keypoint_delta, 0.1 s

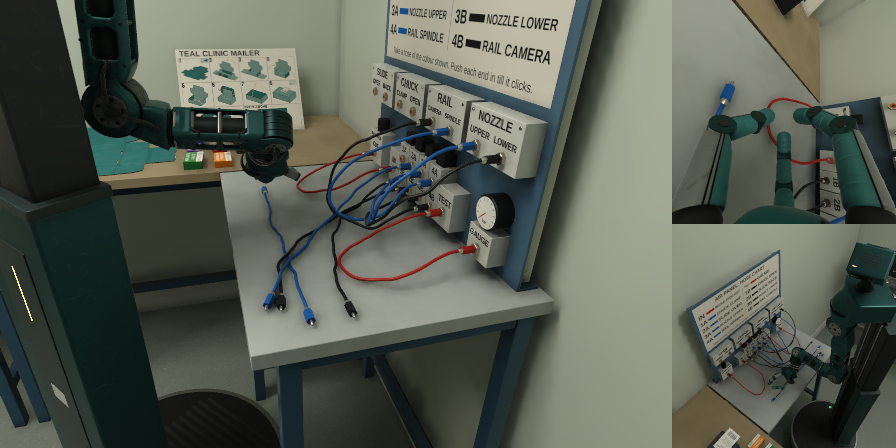R -117 362 1000, 22 44 87, 87 -50 3, 27, tips 0 -22 152, 19 11 153, -19 11 152. Base. Camera 444, 1 46 89, 100 -2 0

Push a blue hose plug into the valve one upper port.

R491510508459509494466507510t500500500i500500500m500501500
